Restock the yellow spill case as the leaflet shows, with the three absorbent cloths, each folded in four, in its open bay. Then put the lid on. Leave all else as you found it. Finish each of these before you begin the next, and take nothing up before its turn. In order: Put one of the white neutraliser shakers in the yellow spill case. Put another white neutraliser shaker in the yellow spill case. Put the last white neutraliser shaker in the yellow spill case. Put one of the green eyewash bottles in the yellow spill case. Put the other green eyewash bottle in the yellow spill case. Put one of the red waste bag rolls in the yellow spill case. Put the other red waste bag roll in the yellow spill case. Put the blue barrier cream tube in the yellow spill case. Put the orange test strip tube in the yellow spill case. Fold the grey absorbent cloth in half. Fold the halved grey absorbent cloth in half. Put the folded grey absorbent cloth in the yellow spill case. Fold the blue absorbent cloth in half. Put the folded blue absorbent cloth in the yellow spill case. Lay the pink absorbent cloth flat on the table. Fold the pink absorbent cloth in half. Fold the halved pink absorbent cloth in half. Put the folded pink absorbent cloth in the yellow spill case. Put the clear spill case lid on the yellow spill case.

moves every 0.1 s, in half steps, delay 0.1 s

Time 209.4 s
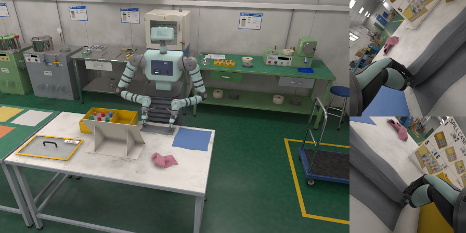C529 R438795734500600500476500403000t510539602i517546605m503548604e380744796 L495795721500600500524500597000t513461602i518453605m503456603e562750785

R496476487 L496474487
R493472481 L496472482
R493472477 L494472478
R492474475 L493472477
R492476475e496490478 L495474476
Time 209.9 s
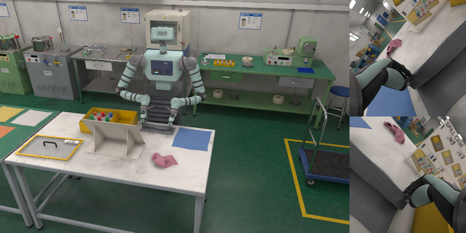C529 R437788728500600500476500403000t510539602i517546605m503548604e380743793 L493788716500600500524500597000t513461602i518453605m503456603e560751780

R492476470e497488475 L492476470
R491478467e497488475 L491478467
R489478463 L491478462
R488480461 L490480460
R490482465 L491484467
